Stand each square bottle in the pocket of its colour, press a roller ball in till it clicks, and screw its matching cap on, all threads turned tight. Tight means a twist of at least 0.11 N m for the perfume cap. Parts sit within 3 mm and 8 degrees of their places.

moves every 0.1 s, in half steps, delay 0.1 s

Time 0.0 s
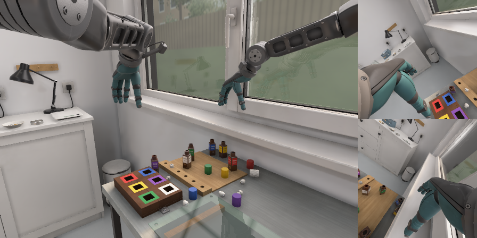C516 R550550475499600500442499581096t515488623i521606624m504606625r487607622e627469398 L461535432500600501558500418096t515512623i521394624m504394625r487393622e461482320

hold
R494496499 L500498500
R484488497 L500494500
R465474495 L500486500
R448458495 L500480500
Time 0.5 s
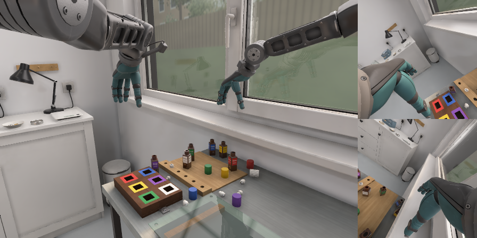C516 R548548475499600500442499581096t515488623i521606624m504606625r487607622e626469398 L461534432500600501558500418096t515512623i521394624m504394625r487393622e461482320

R429442497 L500474500
R415428500 L500468500
R407418503 L500460500
R404412504 L500454500
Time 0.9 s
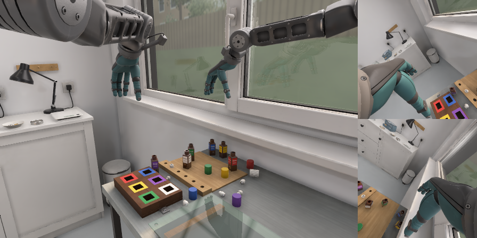C516 R533536475499600500442499581096t515488623i521606624m504606625r487607622e620473399 L461529432500600501558500418096t515512623i521394624m504394625r487393622e460482320

R404412506 L500452500
R403412508 L500452500
R404412510 L499454502
R404410510 L499460502
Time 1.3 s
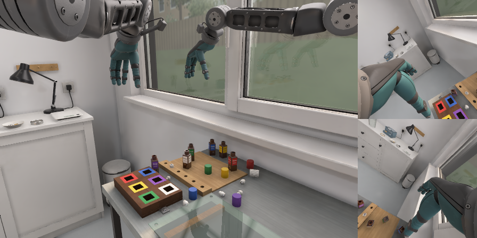C516 R510515477499600500442499581096t515488623i521606624m504606625r487607622e602479408 L461518432500600501558500418096t515512623i521394624m504394625r487393622e460482321

R406410511500498500500 L500468500
R405412513 L500476500
R405412513 L500482500
R405410513 L500488500
